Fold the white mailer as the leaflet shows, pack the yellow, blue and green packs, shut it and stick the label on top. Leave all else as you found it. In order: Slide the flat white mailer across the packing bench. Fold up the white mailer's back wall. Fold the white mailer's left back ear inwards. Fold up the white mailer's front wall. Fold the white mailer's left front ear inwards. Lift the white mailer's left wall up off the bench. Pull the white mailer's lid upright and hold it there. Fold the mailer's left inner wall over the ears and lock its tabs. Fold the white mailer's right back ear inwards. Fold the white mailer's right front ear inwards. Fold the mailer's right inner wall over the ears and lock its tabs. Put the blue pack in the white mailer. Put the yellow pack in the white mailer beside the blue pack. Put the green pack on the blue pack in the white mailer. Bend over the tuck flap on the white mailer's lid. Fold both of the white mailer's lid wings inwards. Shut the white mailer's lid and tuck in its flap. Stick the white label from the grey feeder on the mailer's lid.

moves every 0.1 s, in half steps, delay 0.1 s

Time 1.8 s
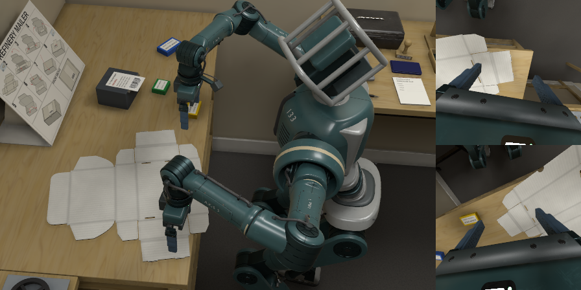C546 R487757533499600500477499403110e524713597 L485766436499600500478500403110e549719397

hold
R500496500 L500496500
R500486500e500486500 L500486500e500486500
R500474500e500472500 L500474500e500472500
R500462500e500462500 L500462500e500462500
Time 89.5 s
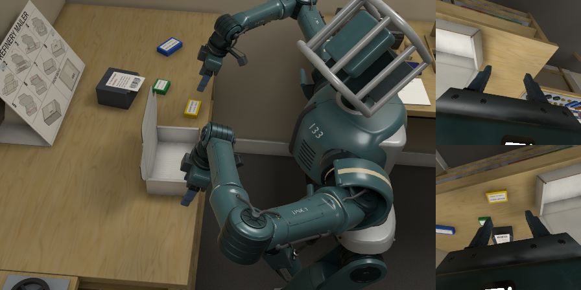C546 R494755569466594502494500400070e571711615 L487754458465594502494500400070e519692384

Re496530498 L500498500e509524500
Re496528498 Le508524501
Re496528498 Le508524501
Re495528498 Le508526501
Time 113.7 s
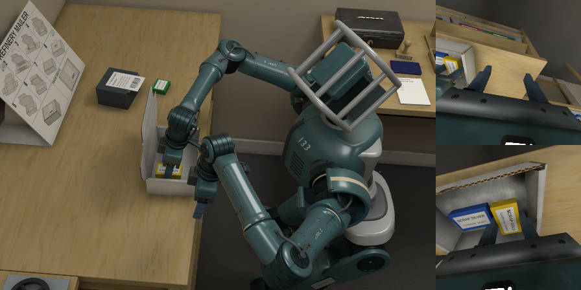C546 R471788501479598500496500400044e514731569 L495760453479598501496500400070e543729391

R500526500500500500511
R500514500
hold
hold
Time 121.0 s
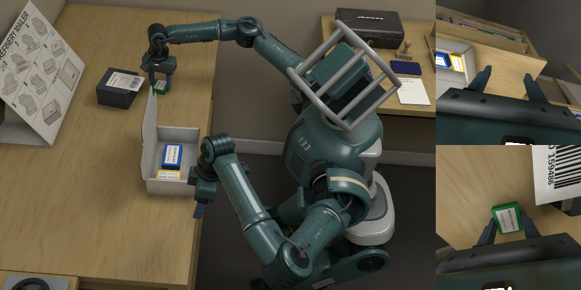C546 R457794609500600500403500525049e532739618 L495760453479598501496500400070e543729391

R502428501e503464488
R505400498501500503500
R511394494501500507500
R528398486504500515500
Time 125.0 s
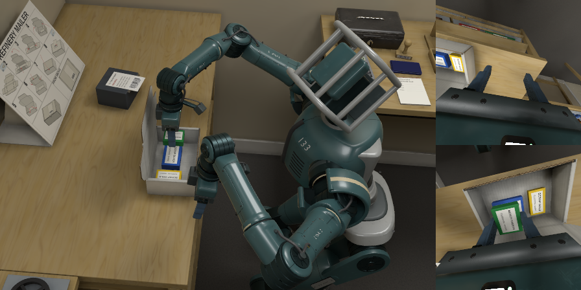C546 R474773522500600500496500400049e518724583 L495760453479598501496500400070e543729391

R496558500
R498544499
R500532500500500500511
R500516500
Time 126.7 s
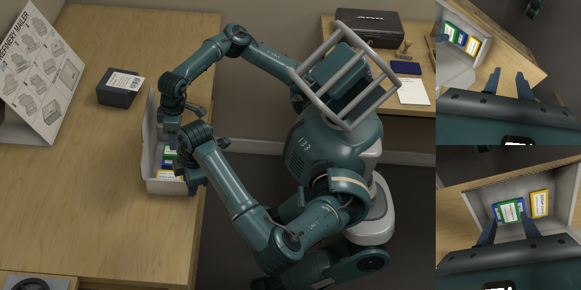C546 R476774523500600500495500400046e519724584 L489749459492598516533518407034e538723397

R507468534490512502500 L481466518516470488500
R505476539490514502500 L481466518516470488500
R505482539490516502500 L481468518517470486500
R505484539490516502500 L481468518517470486500
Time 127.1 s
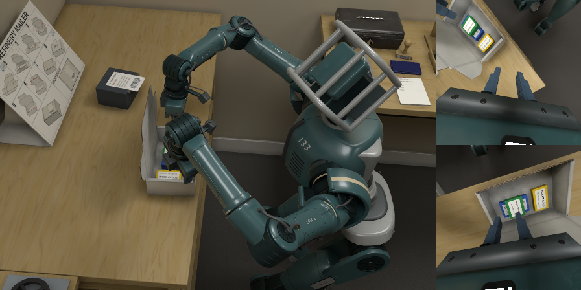C546 R477767529498600494488494401030e522722592 L485742463497596527555524420034e535721401

R502484540490516502500 L480466520516470488500
R502484540490514502500 L480466520516470488500
R504484541490514502500 L478468521516470488500e495486517
R504484541492514503500e528498541 L477472523517470486500
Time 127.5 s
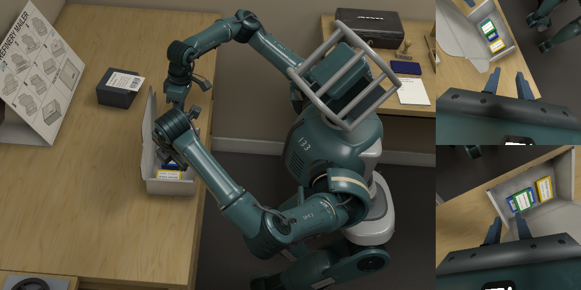C546 R478763538494599486476485404030e528723604 L481734468499592540575527440034e533719405

R502484540492516503500e529498539 L476474524517472486500
R503482538490516502500e529502539 L473480527518472484500
R502484540490516502500 L469484530518472484500
R502484540489514504500 L467488536518472484500
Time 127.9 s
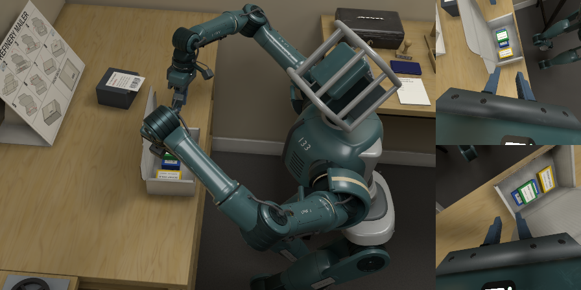C546 R479760546491598481466479408030e533723610 L476729472499587550587525458034e531717408

R502484540489514504500 L466494537521474483500
R504484541490516502500 L464500543521474483500
R504484541490516502500 L461504544521474481500
R504482541490514502500 L462504547521476481500
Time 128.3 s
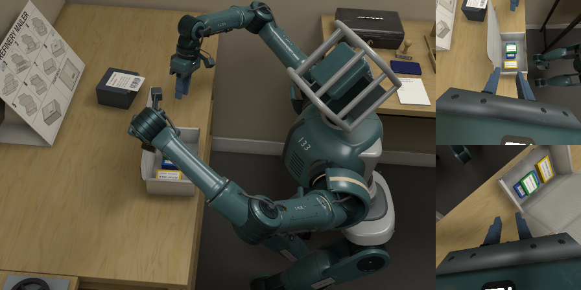C546 R479756555485596474456471415030e540726620 L468728482499578563597516482034e526719414

R501484538492514503500 L464504543519478482500
R501490522 L475502526511486490500
hold
R500500500500500500500
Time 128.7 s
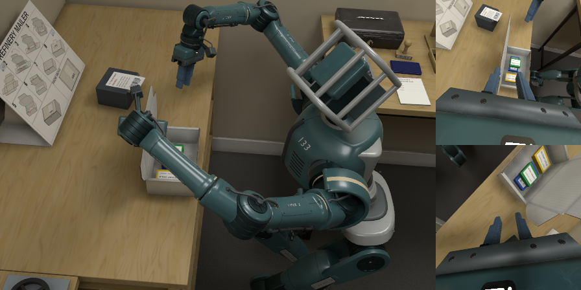C546 R480753562482594471450466420030e544727623 L462729489498571570600507495034e523721417

hold
hold
hold
L487506505501500494500
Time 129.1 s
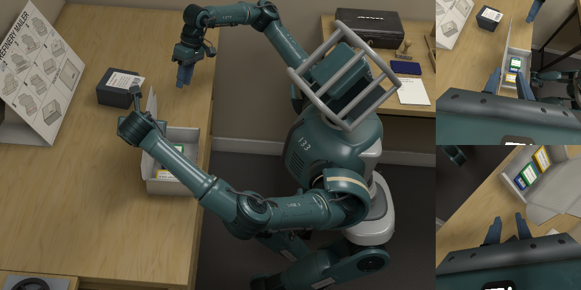C546 R480753562482594471450466420030e544727623 L462728489498571571600507496034e523721417

L475512513500498485500
L476522524499500487500
L487530529500500491500
L496534533
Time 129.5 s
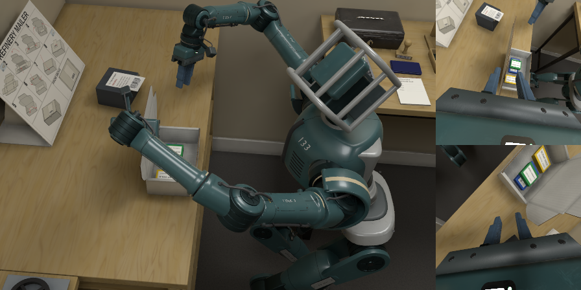C546 R479753562482594471450466420030e544727623 L458732492503571571600500496034e518723424

L500538539
L502540540
L504538537e497506503
L501522522
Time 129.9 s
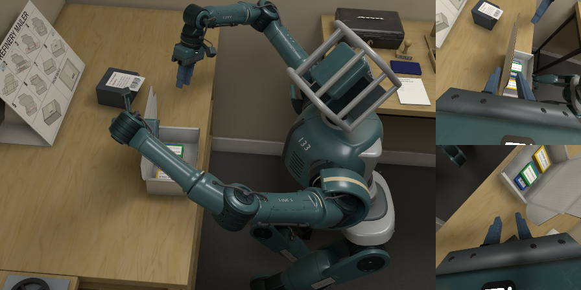C546 R480753562482594471450466420030e544727623 L458740500504571571600498496034e516725425

L500506509
hold
L501500498500500500466
hold
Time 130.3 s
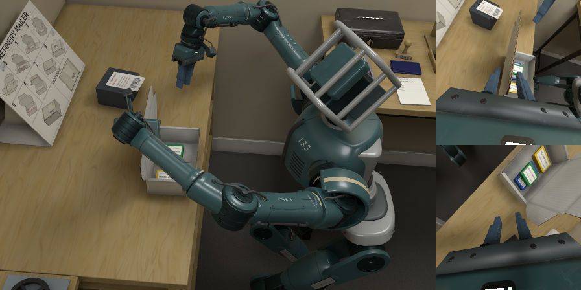C546 R480753562482594471450466420030e544727623 L458742502504571571600498496033e516725425

L500500500
hold
hold
hold
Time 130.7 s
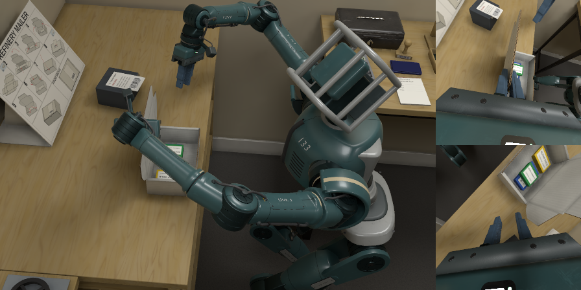C546 R480753562482594471450466420030e544727623 L458742502504571571600498496003e516725425

L500500500499500502500
L500502500500500515500
L500502500500500529500
L503502499502498536500
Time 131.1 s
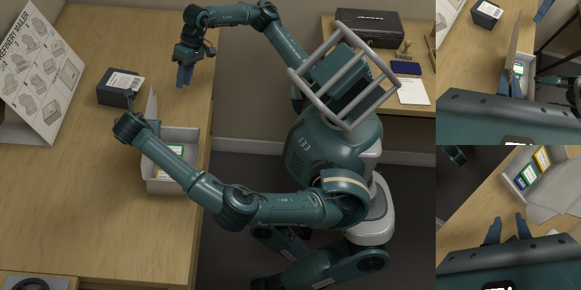C546 R480753562482594471450466420030e544727623 L458742502499571571600506496003e518725421

L502504501501498538500
L500504500501498538500
L498504499501498538500
L498504499500498539500
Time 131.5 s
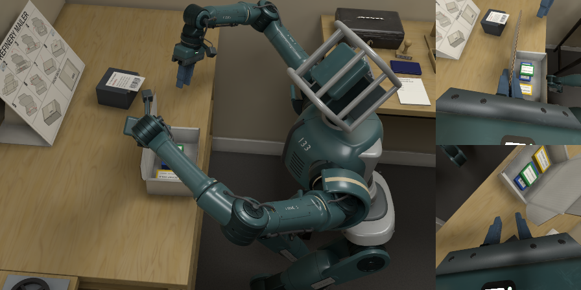C546 R480753562482594471450466420030e544727623 L459742502483568572596528496003e522725414

L498504499500498539500
L496506498500498539500
L496506500500498539500e524498471
L496506498501498538500
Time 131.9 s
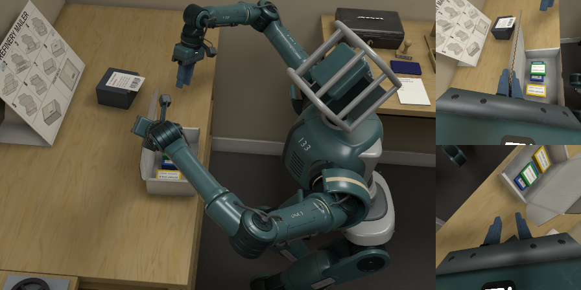C546 R480753562482594471450466420030e544727623 L459742502463558572582556497003e528726406

L498506499501498538500
L496506498501498538500
L496506498501498538500
L495506498501498538500
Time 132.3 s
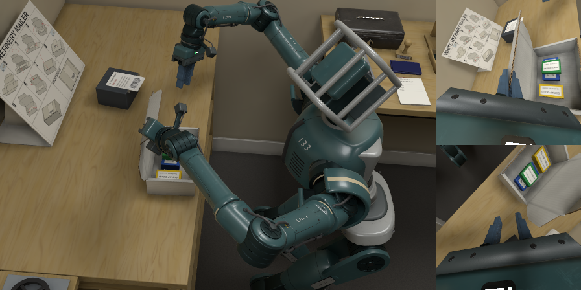C546 R480753562482594471450466420030e544727623 L459743502450547573567574497003e531726402

L495506498501500538500
L496508498502500536500
L498508499502500536500e498530484
L498508499502500536500
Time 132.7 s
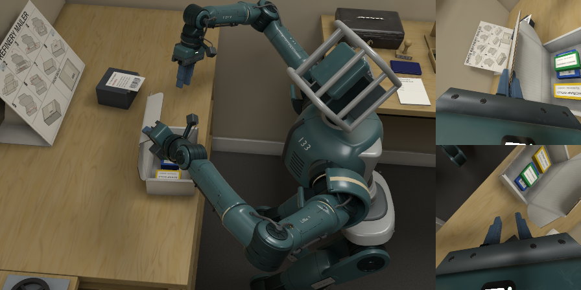C546 R480753562482594471450466420030e544727623 L459744502438529573541591498003e534727399

L496508500502500536500
L494508499502502536500
L494508499504502537500
L494506499504502537500e487598494
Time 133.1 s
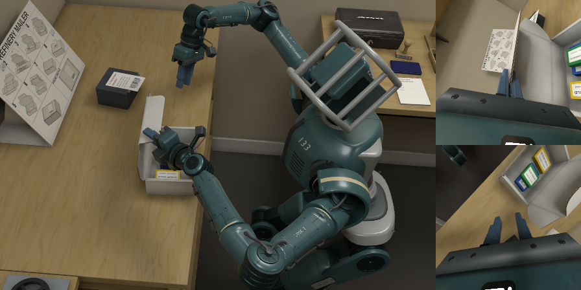C546 R480753562482594471450466420030e544727623 L458745502432511573515599499003e530745395

L494506499502500536500
L494506499503500534500e491612509
Re503496499 L496506498502502531500e497626516
L496504494502498514500e502594516
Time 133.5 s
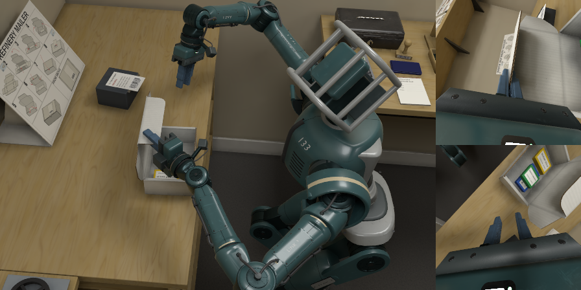C546 R480753562482594471450466420030e544727623 L458746503433492574489599500003e528768397

L498500495501498487500e500522504
L502498496500500470500
L503498497501500463500
L505496498500500461500
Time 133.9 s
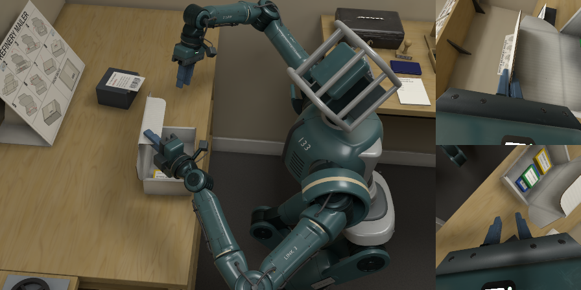C546 R480753562482594471450466420030e544726623 L459745502432499574499600500003e528764396

L508496497500500461500
L508496497499500462530
L508496497499498462500
L509494495501500463500
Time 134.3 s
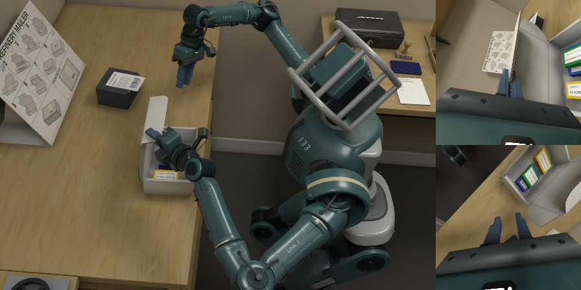C546 R480753562482594471450466420030e544726623 L461744502434517573524597498007e528756396

L511492496501500463500
L508492497500500471500
L506496501
L503500499500500496500
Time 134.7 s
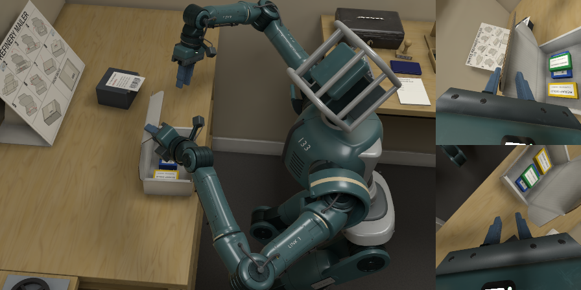C546 R480753562482594471450466420030e544726623 L462743501441534573549587498033e527750398

hold
hold
R493496497493512490506 L523480468500500491500
R483492495486524483500 L545464439499500482504
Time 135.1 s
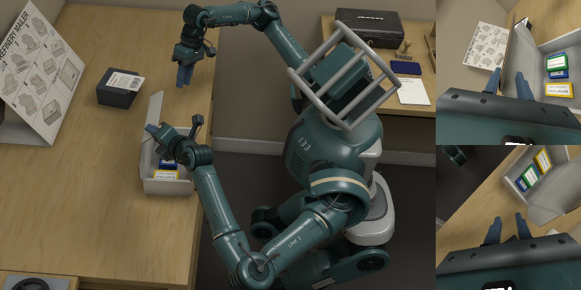C546 R479753562482594471449466421030e544726623 L463743501441535573550587498033e528750396

R478492490485530480500 L541464433499500473500
R478492490485530480500 L520482450497500468500
R477492492486530478500 L498498464494500464500
R479492493485528480500 L487508475495500463500
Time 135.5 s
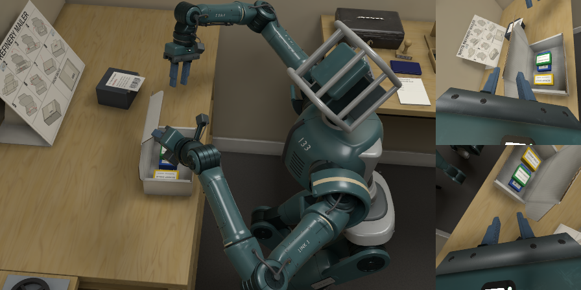C546 R475751560488593464431466436036e540726620 L470737489448545572564577498037e533747392

R477492492483528479500 L483514479495498463500
R477490492483530479500 L480514480495498463500
R477490492485530480500 L480512480495498463500e478480525
R477490492485530480500 L480512480495498463500
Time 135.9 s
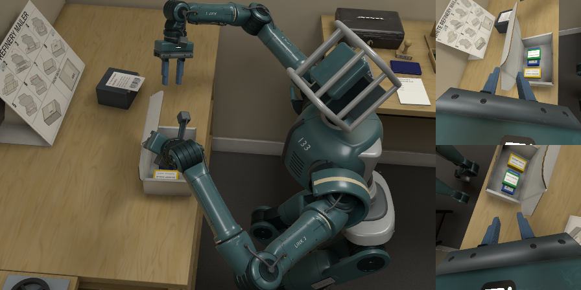C546 R470749558494589454413473459036e536726616 L466739483464562569584554496037e528744397

R477490492485530480500 L483512479494498464500
R475490491485528480500 L483512479494498464500
R475492491485528480500 L481510479495498463500
R475492491485530480500 L480510480495498463500
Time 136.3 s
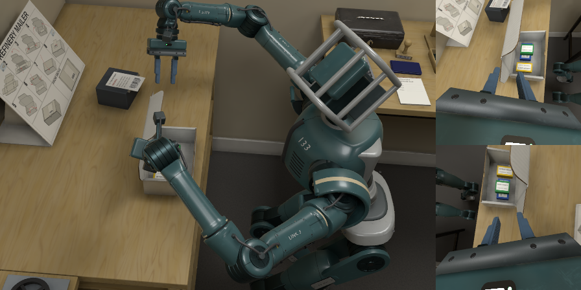C546 R465747557496584446403484481036e533727613 L462742479481573566596529496037e523741404

R477490492485530480500 L482512481494498464500
R477490492485528480500e492496488 L484510482495498467500
R485494494490516489500 L490506489498500479500
R495498498497506497500 L495502496499500493500
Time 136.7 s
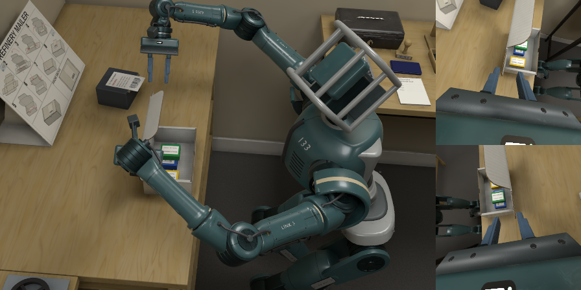C546 R461746555496579438400496501036e531727611 L459744475498577563600506496037e519738411

hold
hold
R497516488499500502500 L497516512
R493530475 L496532524499498502500
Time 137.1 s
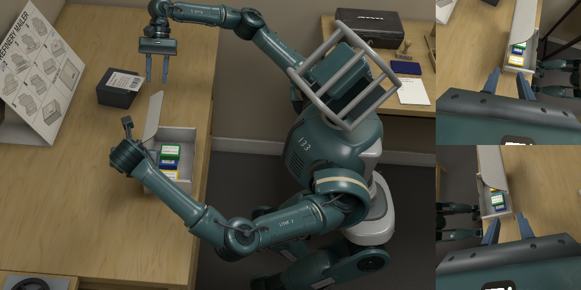C546 R460746555495578437400497504036e531727611 L458744475500578563600503496037e518739412

R491540470 L495540531
R490538469501500503500 L494536528501498503500
R490538467 L494538528
R491536470 L494536528501498503500
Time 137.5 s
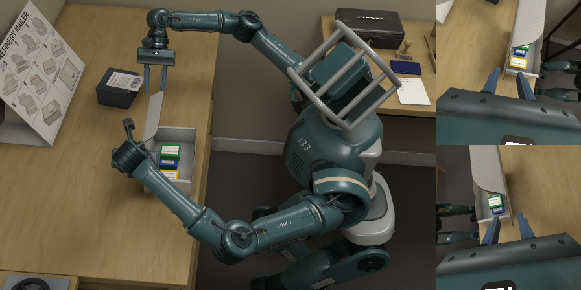C546 R458753548494578437400496504036e529730610 L457752481498578563600504497037e517743412

R495522482499500502500 L496522518
R501508494 L499506506
hold
R500500500500500500464 L500500500500500500464
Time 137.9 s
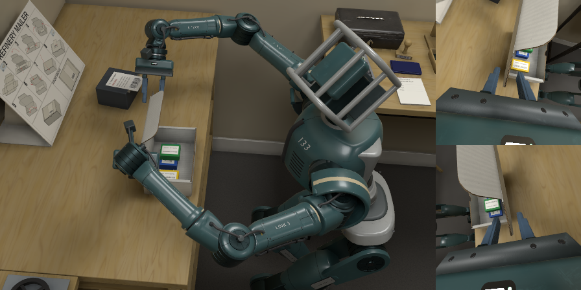C546 R458758545494578437400495504036e528731610 L456756484497578563600505498037e516744413

hold
hold
hold
hold
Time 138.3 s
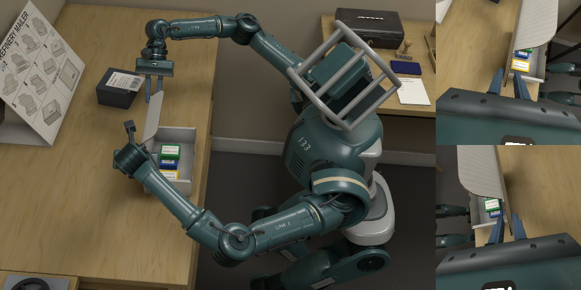C546 R458758545494578437400495504009e528731610 L456756484497578563600505498014e516744413

hold
hold
hold
R500500500500502500500 L500500500500498500500
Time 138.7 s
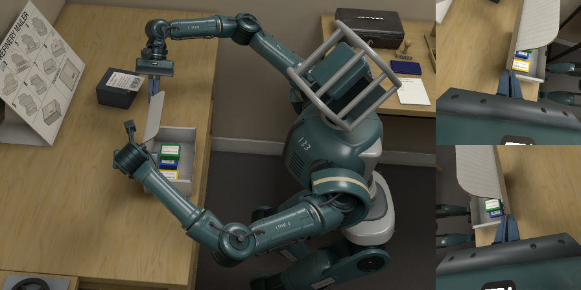C546 R458758545494578437400495503002e528731610 L456756484497578563600505498002e516744413

R501500498500516500500 L504500502500486500500
R503500497497530501500 L505500502502470501500
R506500496497536501500 L507500503502464501500
R506500496497538501500 L507500503503462499500
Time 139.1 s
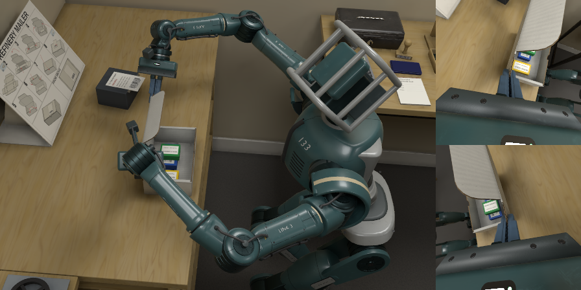C546 R458757545483577439402495521002e532730614 L457756484486577562599506516002e520744407

R506502496498538499500 L505502504501462498500
R506502496498538499500e529476517 L505502504501462498500e521484481
R506502496498538499500 L505502504501462498500
R506502496500538500500 L507502503501462498500
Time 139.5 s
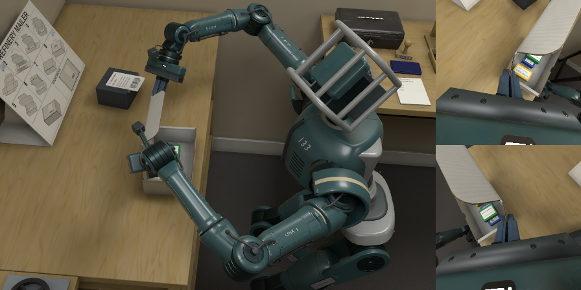C546 R460757544468576443410495544002e537727618 L459756485471576558592505539002e523743403

R506502496499538502500 L505502504503462499500
R506504496499538502500 L505502504502462501500
R504504495499538502500 L505502504502462501500
R505504493499538502500 L505502504502462501500
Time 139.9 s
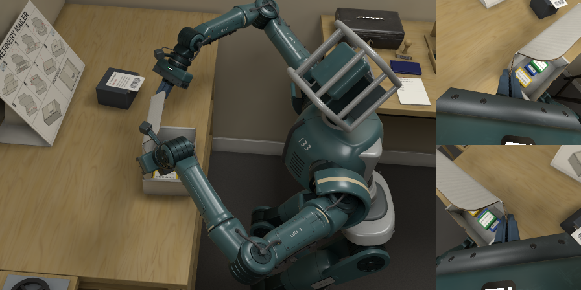C546 R461757543451574455428495570002e544720619 L460756486453574549576505565002e527739400

R505504493497538501500 L505502504502462501500
R506504496497538501500e517456477 L505502504503462499500
R504504495499536502500 L503504503503462499500
R504504495499538502500e505466474 L503504503502462501500
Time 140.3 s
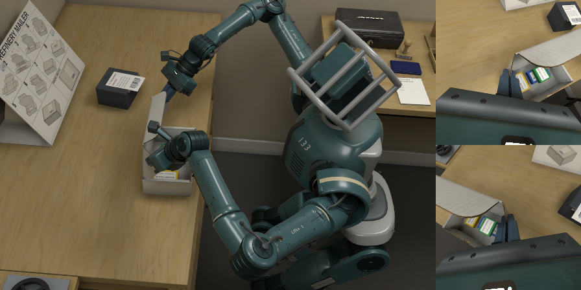C546 R462757542439573468450496586002e547711615 L462756487441572536556504583002e527736402

R504504495497538503500e497478477 L503504503502460501500
R504504495497538503500 L503504503503460499500
R502504495497538503500 L503504503503460499500
R504504495497538503500 L503504503503462499500
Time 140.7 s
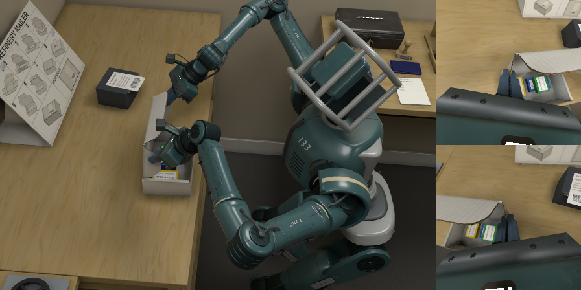C546 R463757541432571482472497596002e547707610 L463756488432570522534503594002e525732405

R504506495498538505500e488484464 L504506502504462502500e487476534
R506508496496536509500e482494470 L504508502504462506500
R506510496496534514500e482492470 L504510500504464511500
R503512497496528520500 L503512499506470516500
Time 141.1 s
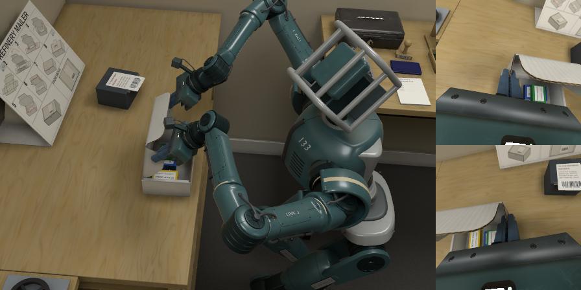C546 R465758539424565500500500600002e544702601 L464757490424564504506500600002e521727414

R500516500499518528500 L500516496505482524500
R498520504501508533500 L498518495502492531500
R495522507502504536500 L497522497501496533500
R492524508502502536500 L493522495501498533500
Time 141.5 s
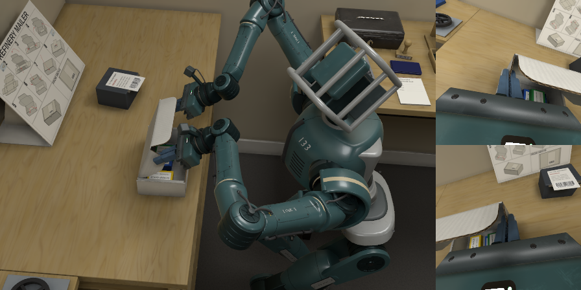C546 R466760539413549505507501600002e542701598 L465759490412548500499498600002e520728415

R490526507502500536500e466522483 L492524494498500534500
R490526507503500534500e462526477 L492524494499500532500
R490526507503502534500e458532477 L491524496500498530500e486518511
R490526507502502531500e456536476 L492524499500498529500e493468536
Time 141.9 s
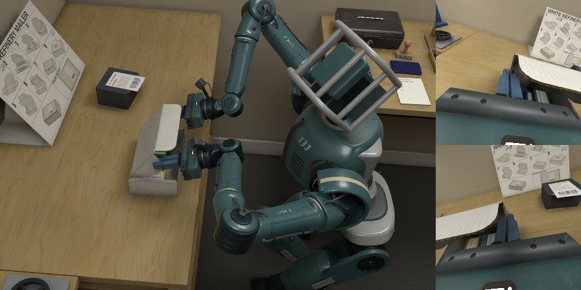C546 R465764539403523504504501600002e536705595 L464763490403522502502498600002e518733415

R492520508502500521500e469526482 L495516496498498519500e503446538
R495512507 Le505462519
R496508505500502500500 L498502495501498498500
hold
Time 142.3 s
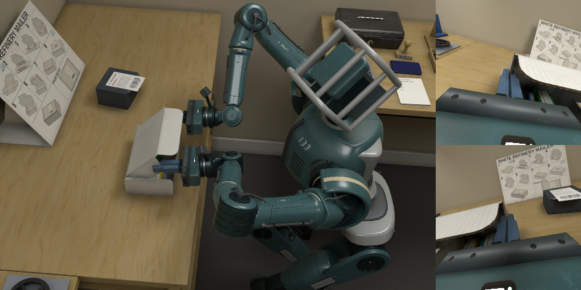C546 R464767539401510503503501600002e530710591 L463766490400509503503499600002e517727421

hold
R498500499500500500500
hold
hold
hold
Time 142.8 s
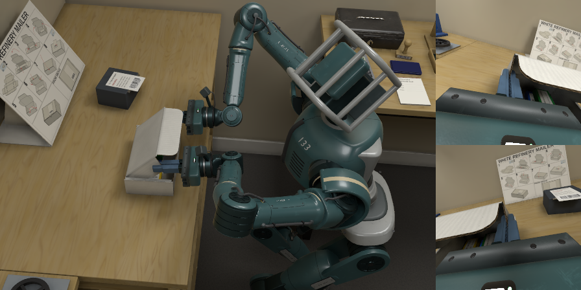C546 R464767539401510503503501600002e530710591 L463766490400510503502499600002e517727421

R499502502
R500500500500500500500
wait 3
R500500500500500500514
hold
hold
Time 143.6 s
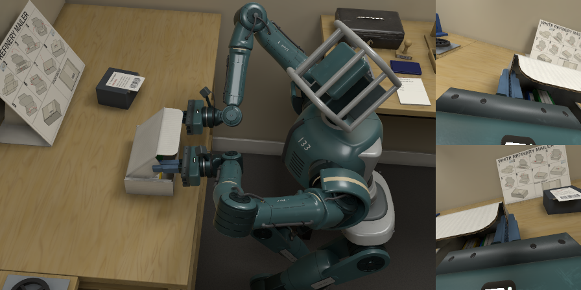C546 R464767539401511503503500600013e530710592 L463766490401510502502499600002e517727421

hold
R515500500498502499500
R551498503e509488500
R574488506501500494484e529474513
